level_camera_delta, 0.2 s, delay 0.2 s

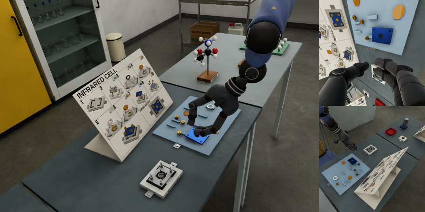R 73 568 686, -63 77 6, 63 55 -55, 14, tips 0 -19 177, 15 17 178, -15 17 178. Camera 684, -6 57 82, 100 10 0

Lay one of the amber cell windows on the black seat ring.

R567521568500500460500t500500500i500500500m500500500
